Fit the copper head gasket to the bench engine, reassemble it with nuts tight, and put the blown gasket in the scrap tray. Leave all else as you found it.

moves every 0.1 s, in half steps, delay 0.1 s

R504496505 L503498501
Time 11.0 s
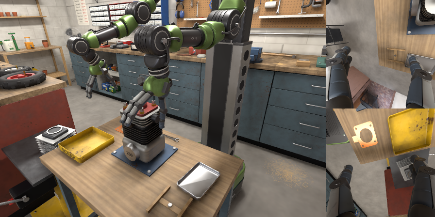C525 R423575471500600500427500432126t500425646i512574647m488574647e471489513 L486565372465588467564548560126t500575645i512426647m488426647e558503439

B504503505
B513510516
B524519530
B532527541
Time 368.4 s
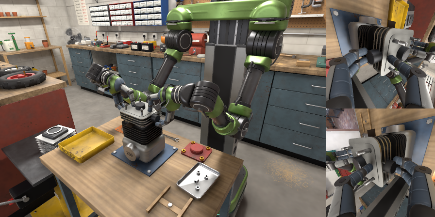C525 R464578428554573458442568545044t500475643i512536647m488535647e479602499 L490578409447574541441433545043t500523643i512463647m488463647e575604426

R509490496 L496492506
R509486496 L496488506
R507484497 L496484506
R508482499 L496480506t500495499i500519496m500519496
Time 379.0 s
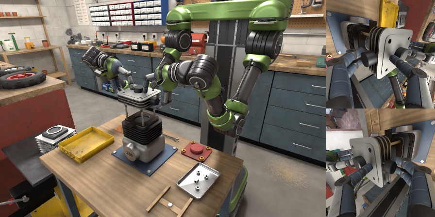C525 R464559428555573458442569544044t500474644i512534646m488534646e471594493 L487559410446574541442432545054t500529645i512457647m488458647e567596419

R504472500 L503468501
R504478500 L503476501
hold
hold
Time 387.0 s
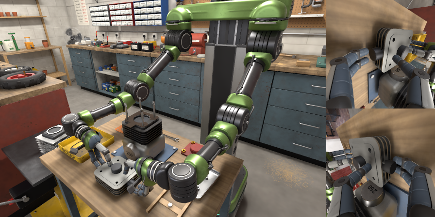C525 R442622390554574459441568544048t500470644i512535647m488535647e465578478 L470620368447574541441433545054t500536646i512465646m488466646e564583405

R489494511
R489494511m500499499
R488492514t500501500
R488492514i500499499
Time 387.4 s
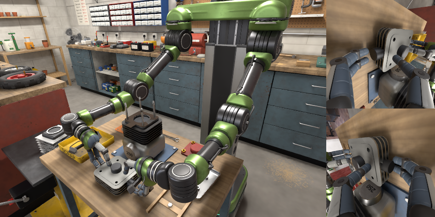C525 R440622391553574459441567545049t500470644i512535646m488535647e464577479 L470620368447574541441433545054t500536646i512465646m488466646e564583405

R488492514
R488492514t500497501i500498500m500498500
Rt500496501m500499501
R497494508
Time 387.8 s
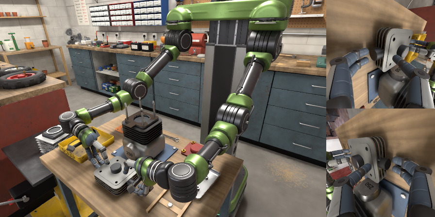C525 R438621393553574459441567545047t500470644i512534646m488534646e463576479 L470620368447574541441433545054t500536646i512465646m488466646e564583405

hold
hold
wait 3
R505496502
R505494502
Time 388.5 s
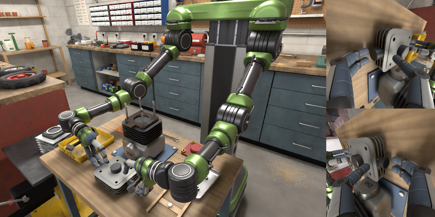C525 R437621393553574459441567545049t500467645i512533646m488533647e462576480 L470620368447574541441433545054t500536646i512465646m488466646e564583405

hold
hold
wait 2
R503492503 L503492503
R503484503e497480497 L503484503e497482497
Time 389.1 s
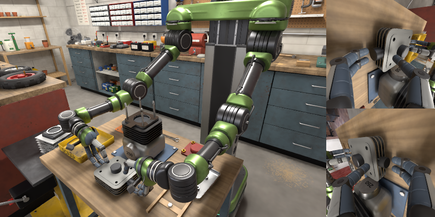C525 R437621393553574459441567545049t500467645i512533646m488533647e463576480 L470620368447574541441433545054t500536646i512465646m488466646e564583405

R503474503e497466497 L503472503e497468497
R503462503e496450495 L503462501e496452495
R503452503e496442495 L503452501e496444495
R503440503e497440497 L503442501e496440495
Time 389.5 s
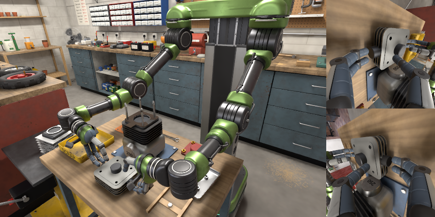C525 R437617394553574459441567545049t500467645i512533646m488533647e463573480 L470617368447574541441433545054t500536646i512465646m488466646e564580406

R503430503e498440496 L503430501e497438497
R503430503e498438496 L503430501e497438497
R505432502e498438496 L503432503e497438497
R505438502e496436495 L503438503e497436497
